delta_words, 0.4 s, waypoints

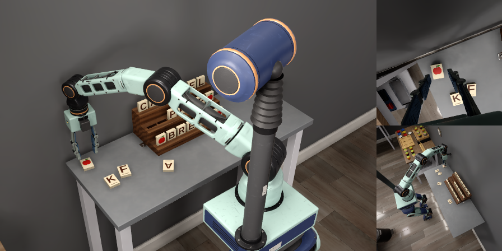R -371 1174 1330, 1 100 -1, 85 0 52, 53. Base. Camera 1245, 0 62 78, 100 0 0

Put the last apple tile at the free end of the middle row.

R left 8 down 47 away 3 cw 5 B500500500
